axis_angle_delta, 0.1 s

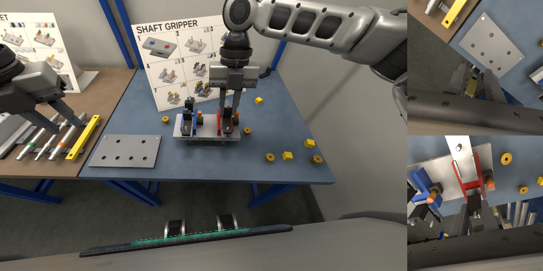R 392 -104 149, -24 3 -97, -13 -99 0, 23. L 345 285 186, 0 0 -100, 37 -93 0, 34. Base. Head -6 54. Camera 112 -7 427, 58 -6 -81, -10 -100 0

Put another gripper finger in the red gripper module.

right position: 0.0 0.0 -0.6; gripper: 0.0
left position: 0.0 0.0 0.0
base: 0.0 0.0 0.0
head: 0.0 -0.2
